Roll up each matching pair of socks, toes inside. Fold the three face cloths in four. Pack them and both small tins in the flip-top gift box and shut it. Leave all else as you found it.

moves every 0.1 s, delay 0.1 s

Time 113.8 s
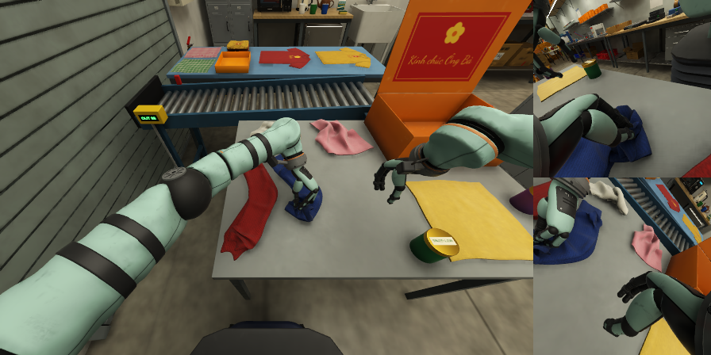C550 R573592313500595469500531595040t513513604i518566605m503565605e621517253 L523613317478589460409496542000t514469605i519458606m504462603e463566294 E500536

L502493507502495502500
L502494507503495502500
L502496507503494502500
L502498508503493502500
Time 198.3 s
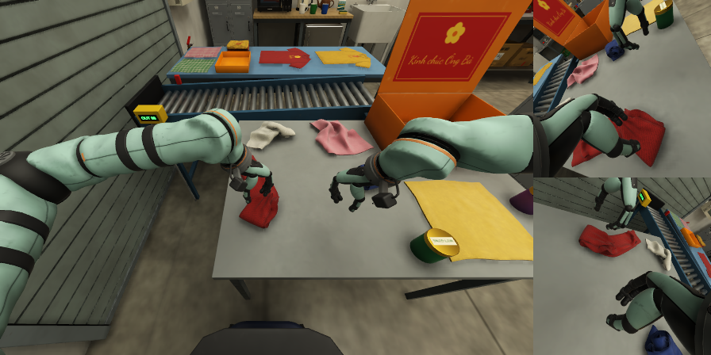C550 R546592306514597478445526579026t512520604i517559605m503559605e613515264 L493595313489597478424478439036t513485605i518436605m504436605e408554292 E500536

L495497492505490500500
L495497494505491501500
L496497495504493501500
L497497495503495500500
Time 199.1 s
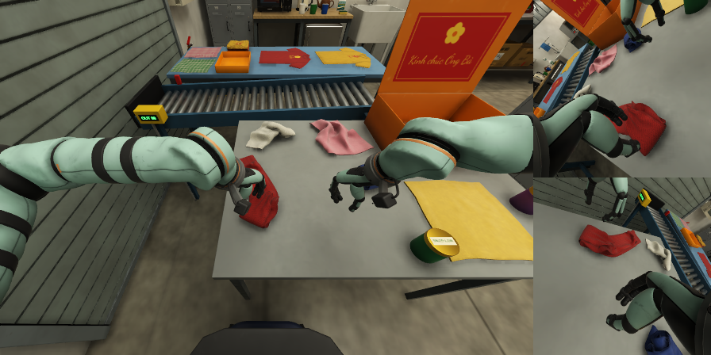C550 R546592306514597478445526579026t512520604i517559605m503559605e613515264 L490593309492599489440487421036t513485605i518436605m504436605e405550290 E500536

L502500502500507499500t500508500i500492500m500492500
L503501503501509499500t500512500i500489500m500488500
L503501505501510499500i500491500m500491500
L503501506501511498500
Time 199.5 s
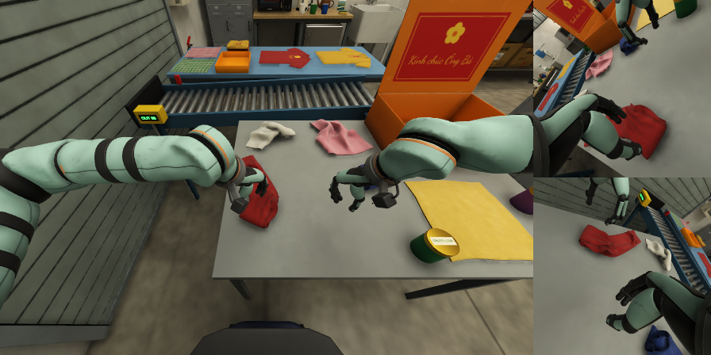C550 R546592306514597478445526579026t512520604i517559605m503559605e613515264 L491594310492599490433487426050t513492605i518429605m503429605e405552290 E500536

L504502506501513497500
L504502507502514497500
L504501507502514498500
L504502507501514498500
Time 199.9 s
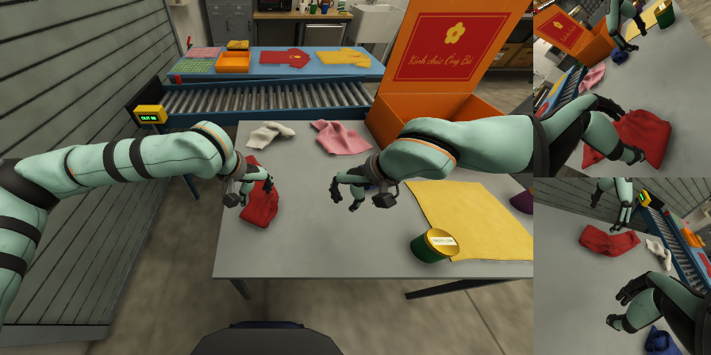C550 R546592306514597478445526579026t512520604i517559605m503559605e613515264 L493595314494600493420491440060t513497605i518424605m503425605e404556289 E500536

L504502507501515497500
L504503507502516497500
L504503507502516498500
L503503507501515498500
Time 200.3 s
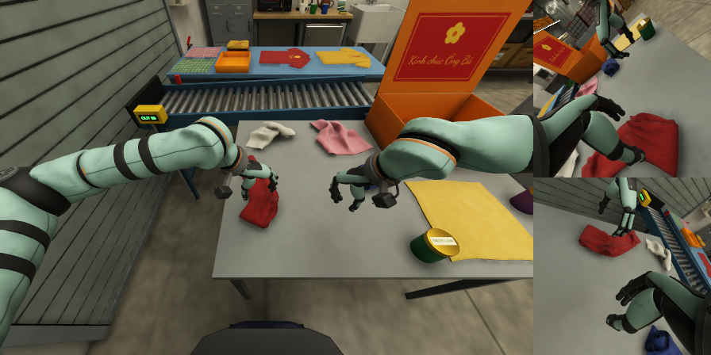C550 R546592306514597478445526579026t512520604i517559605m503559605e613515264 L495597317496600496408495460060t513497605i518424605m503425605e405561289 E500536

L504503506501515498500
L503503506502515498500
L503503505501514498500
L502504504501514498500
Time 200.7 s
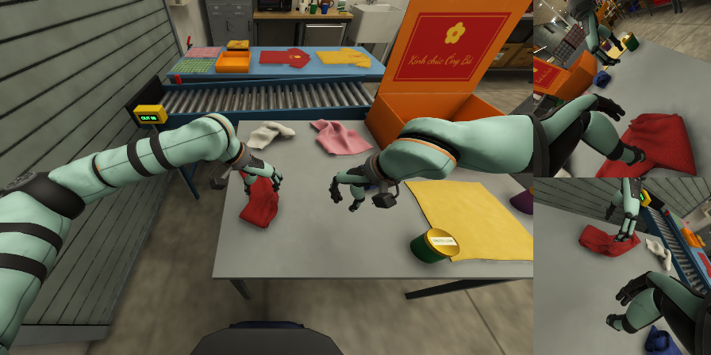C550 R546592306514597478445526579026t512520604i517559605m503559605e613515264 L496599321498600499402498483060t513497605i518424605m503425605e408564290 E500536

L502504503501513499500
L501504502501512499500
L501504500501512499500
L500506499500511500500
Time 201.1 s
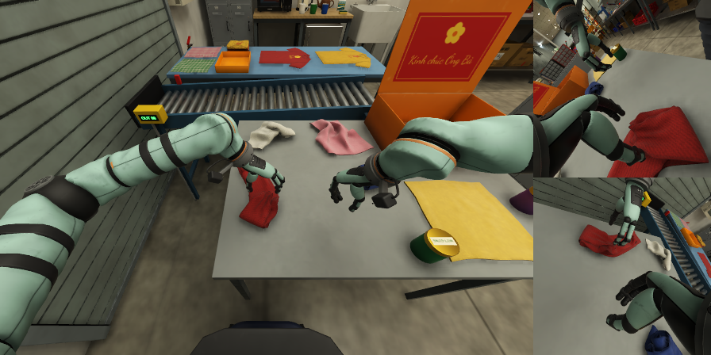C550 R546592306514597478445526579026t512520604i517559605m503559605e613515264 L498601323500600500400500503060t513497605i518424605m503425605e411567291 E500536

L499508499500511500500
L500510498500511500500
L500511498500511500500
L500510498500508500500
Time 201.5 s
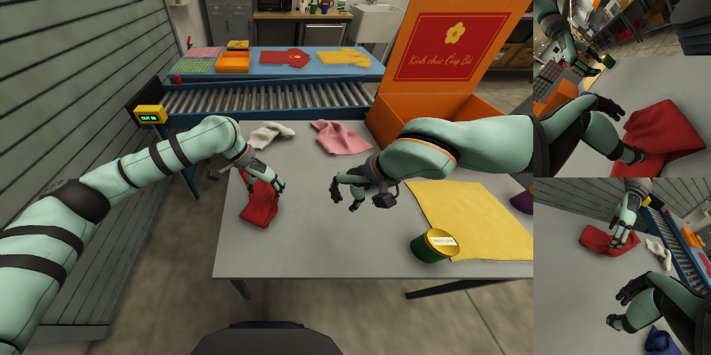C550 R546592306514597478445526579026t512520604i517559605m503559605e613515264 L498605323501600500402501518060t513497605i518424605m503425605e414570291 E500536

L499509498501505501500
L499509498
L499508498500501500500
L500507499
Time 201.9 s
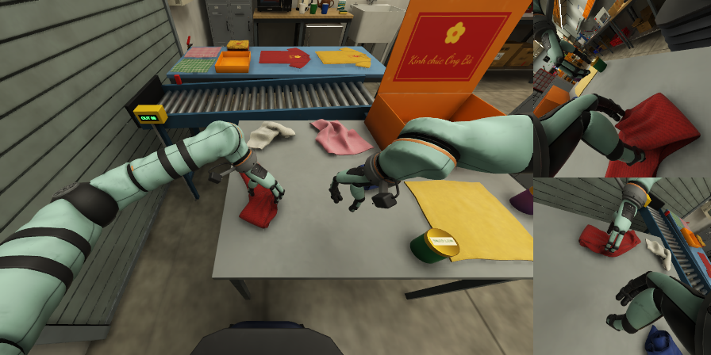C550 R546592306514597478445526579026t512520604i517559605m503559605e613515264 L498610322500600500404500529060t513497605i518424605m503425605e416573291 E500536

L500507499
L499505499
L499503499
hold
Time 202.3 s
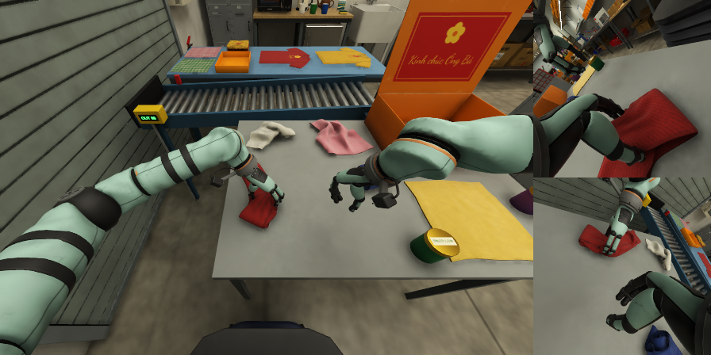C550 R546592306514597478445526579026t512520604i517559605m503559605e613515264 L498614322500600500404500530060t513497605i518424605m503425605e417575290 E500536

hold
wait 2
Lt500495500i500505500m500505500
hold
Li500505500m500505500
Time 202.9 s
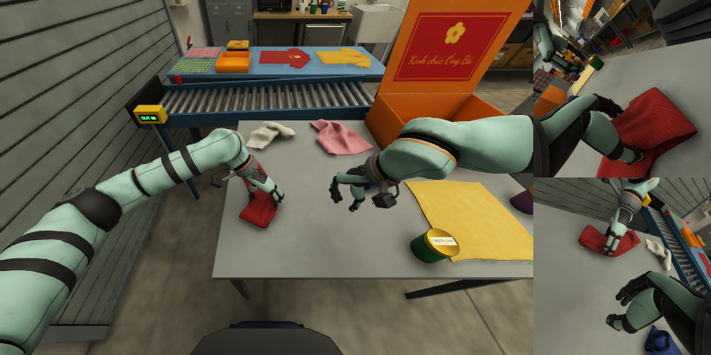C550 R546592306514597478445526579026t512520604i517559605m503559605e613515264 L498614322500600500404500529056t513495605i518427605m503427605e417575290 E500536

Lt500496500i500505500m500505500
Lt499496500i500505500m500505500
Lt499496500i500505500m500505500
Lt500496500i500505500m500505500
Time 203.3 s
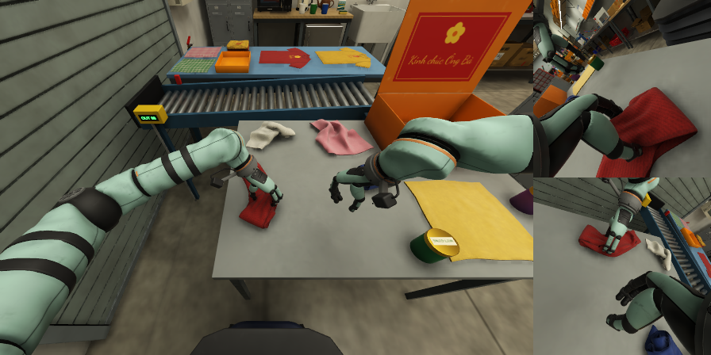C550 R546592306514597478445526579026t512520604i517559605m503559605e613515264 L498614322500600500404500529045t513490605i518433605m504433605e417575290 E500536

Lt500496500i500505500m500505500
Lt500496500i500505500m500505500
Lt500496500i500505500m500505500
Lt500496500i500505500m500505500
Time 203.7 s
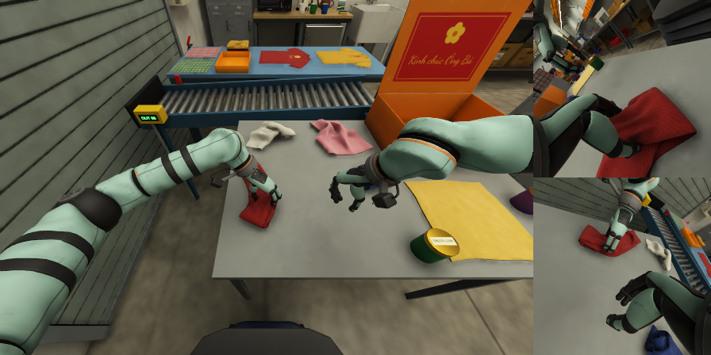C550 R546592306514597478445526579026t512520604i517559605m503559605e613515264 L498614322500600500404500529034t513486605i518439605m504439605e417575290 E500536

Lt500495500i500505500m500505500
Lt500495500i500505500m500505500
Lt500495500i500505500m500505500
Lt500495500i500506500m500505500
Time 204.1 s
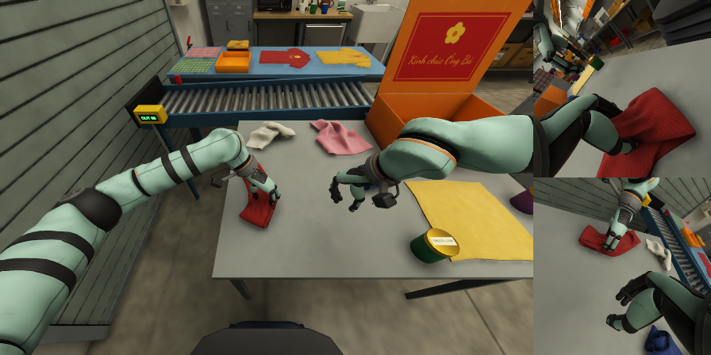C550 R546592306514597478445526579026t512520604i517559605m503559605e613515264 L498614322500600500404500529025t513482605i518444605m504445605e417575290 E500536

Lt500494500i500506500m500505500
Lt500494500i500506500m500505500
Lt500494500i500506500m500505500
Lt500494500i500507500m500506500
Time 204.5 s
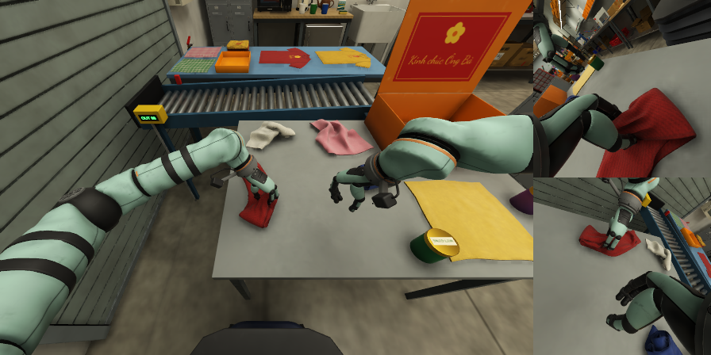C550 R546592306514597478445526579026t512520604i517559605m503559605e613515264 L498614322500600500404500529013t513476605i518450606m504451606e417575290 E500536

Lt500494499i500507499m500506499
Lt500493499i500508498m500506499
Lt500493499i500508497m500506499
Lt500497499i499506498m500506499
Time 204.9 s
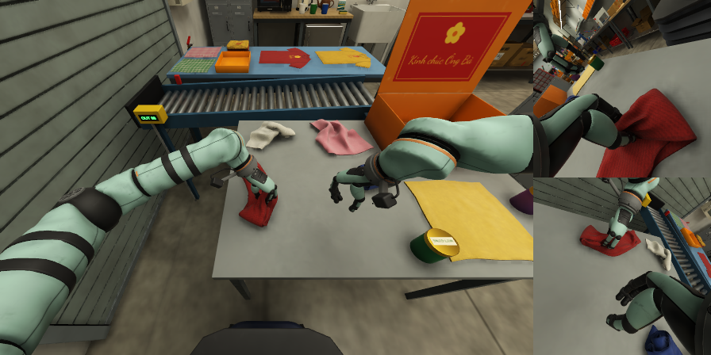C550 R546592306514597478445526579026t512520604i517559605m503559605e613515264 L498614322500600500404500529004t513472605i519456606m503456606e417575290 E500536

Lt500488497i498507498m500504498
Lt502473488i497517492m501509494
Lt505460478i496526485m501513491
Lt506457474i496528482m501515490
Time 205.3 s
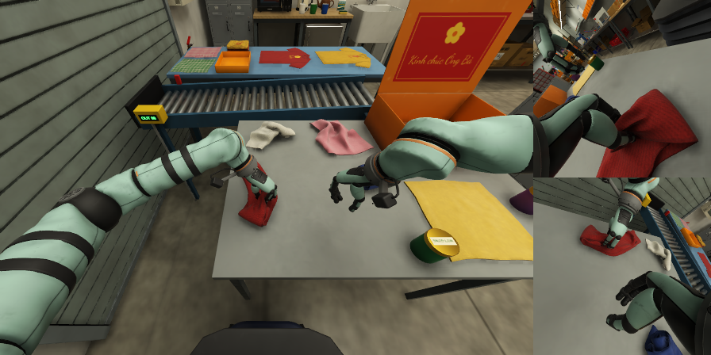C550 R546592306514597478445526579026t512520604i517559605m503559605e613515264 L498614322500600500404500529002t513472605i518457606m504458606e417575290 E500536

Li496528483
hold
Lm501515491
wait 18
L499495497496499502500
L498490495492499504500
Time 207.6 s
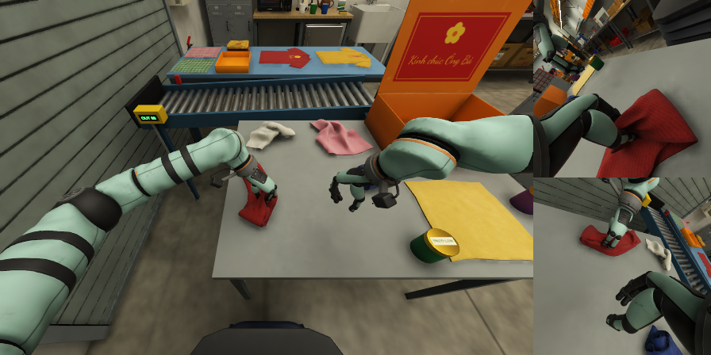C550 R546592306514597478445526579026t512520604i517559605m503559605e613515264 L498614322500600500404500529001t513471605i518457606m503458606e417575290 E500536

L497486495490499505500
L497485494488498506500
L497487494489498506500
L497490495491499504500
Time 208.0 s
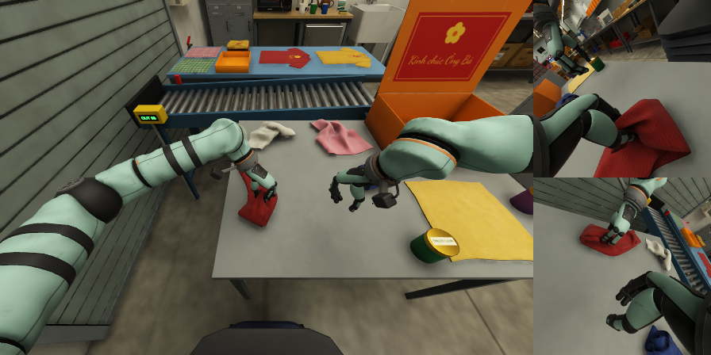C550 R546592306514597478445526579026t512520604i517559605m503559605e613515264 L497609320493599485404497527001t513471605i518457606m503458606e419570293 E500536

L498493497495499502500
L499497498
hold
hold
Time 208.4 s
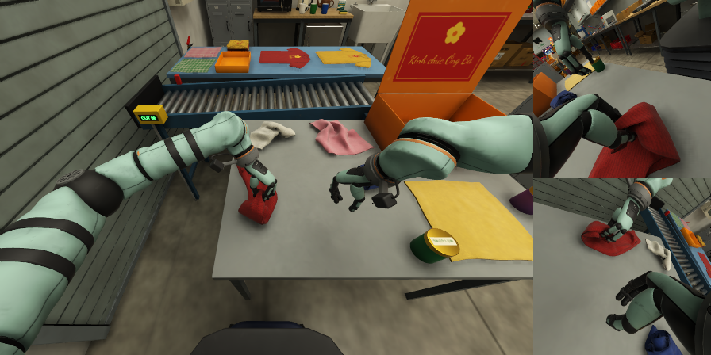C550 R546592306514597478445526579026t512520604i517559605m503559605e613515264 L496607318489597476404496526001t513471605i518457606m503458606e420567294 E500536

Li496529482
hold
L498499496499500501500
L496499492497500501500
L494500489496500502500
L493500488495500502500
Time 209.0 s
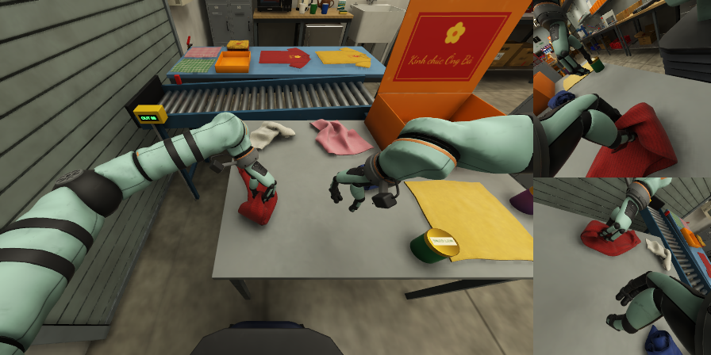C550 R546592306514597478445526579026t512520604i517559605m503559605e613515264 L495607317489596475404495526001t513471605i518457606m503458606e420567294 E500536

L493500488494500502500
L494501489494501503500
L494504490492501504500
L495506491490500505500
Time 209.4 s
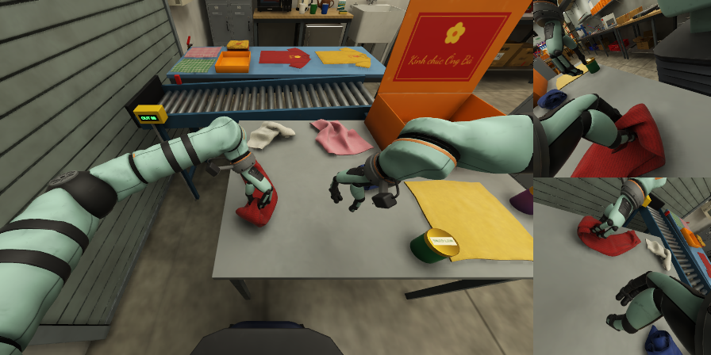C550 R546592306514597478445526579026t512520604i517559605m503559605e613515264 L492608312485593467404494527001t513471605i518457606m503458606e418567293 E500536

L495506492489500505500
L496506493491500505500
L498503496495500503500
hold
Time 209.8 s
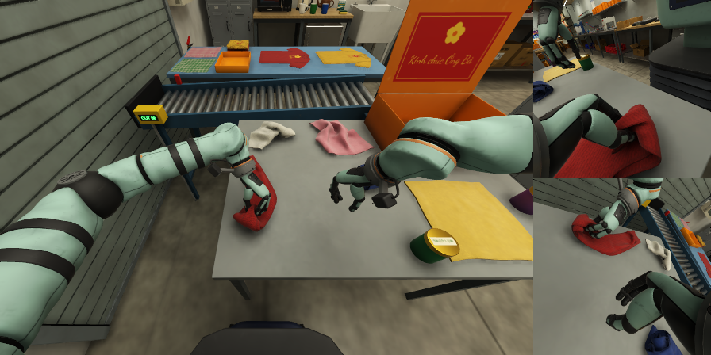C550 R546592306514597478445526579026t512520604i517559605m503559605e613515264 L490611308478586453405491528001t513471605i518457606m503458606e420568294 E500536

hold
L499499499503500499500
L499499499506500497500
L499499499508500496500
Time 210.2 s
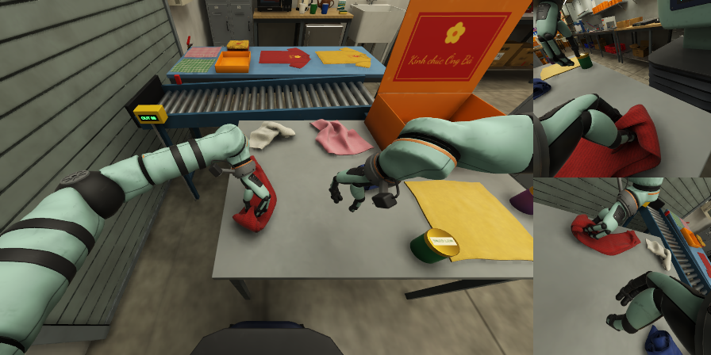C550 R546592306514597478445526579026t512520604i517559605m503559605e613515264 L490611308478586453405491528001t513471605i518457606m503458606e420568294 E500536

L499500499510500495500
L500500499511500495500
L499500498511500495500
L499500498511500495500
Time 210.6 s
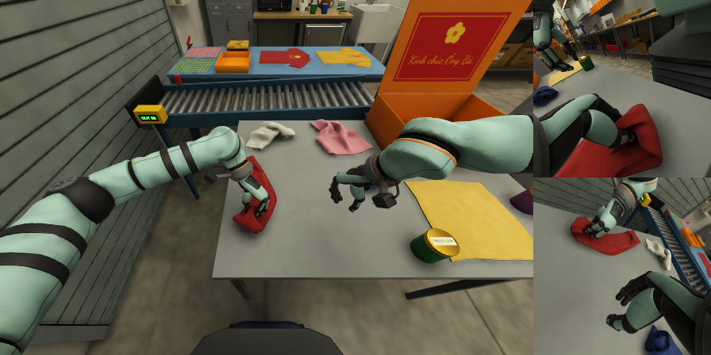C550 R546592306514597478445526579026t512520604i517559605m503559605e613515264 L490612309484593466404493527001t513471605i518457606m503458606e415570292 E500536

L499501499511500495500
L500500499510500495500
L500500499509500495500
L499500499508500496500
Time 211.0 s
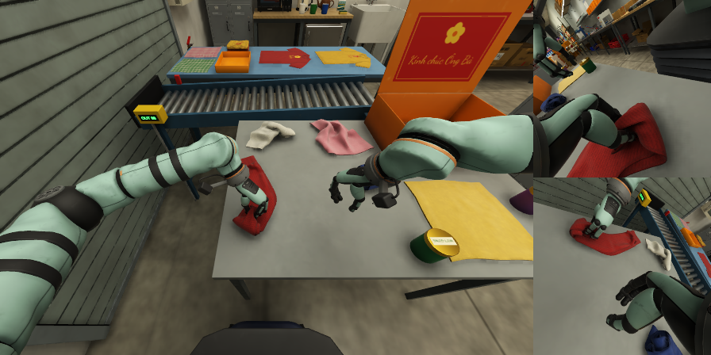C550 R546592306514597478445526579026t512520604i517559605m503559605e613515264 L490613309491598482404496526001t513471605i518457606m503458606e410572289 E500536

L499499499505500497500
L500499499503500499500
hold
hold
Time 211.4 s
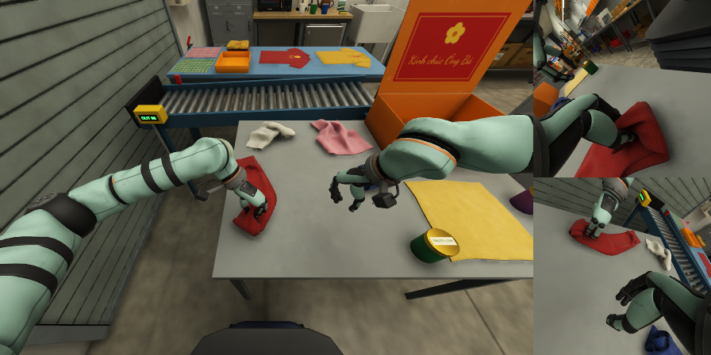C550 R546592306514597478445526579026t512520604i517559605m503559605e613515264 L491613309496599491404498526001t513471605i518457606m503458606e408574287 E500536

Lt506459476i496528483
Lt504471486i498517491m501505495
Lt501497498i500494500m500487500
Lt500517500i500478501m500475500
Lt500522500i499476499m500478500
